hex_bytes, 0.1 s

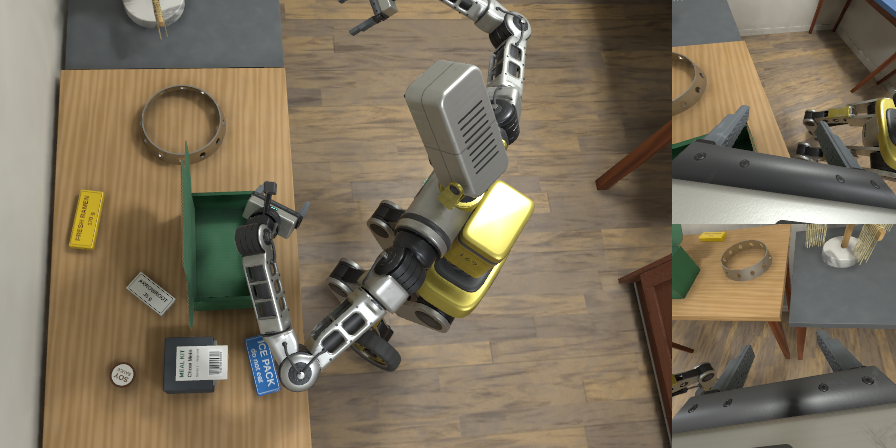R 211 1479 1085, -73 65 -21, -32 -5 95, 87. L 57 1451 559, 33 63 70, 90 1 -44, 93. Base. Camera 1650, 11 94 32, 99 -12 0

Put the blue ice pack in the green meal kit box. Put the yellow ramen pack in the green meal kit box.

80080080080080080034680080080080080080027D8848018A9
